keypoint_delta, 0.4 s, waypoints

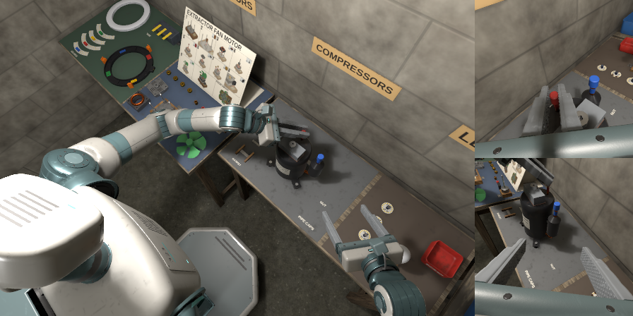R 222 781 159, -12 61 79, 99 0 15, 96. L 141 811 437, 85 52 7, 8 0 -100, 15. Base. Camera 1068, -9 91 40, 100 10 0

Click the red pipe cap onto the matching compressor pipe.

R502501501500499500500500500 L503498501495507514497507484 B500500500
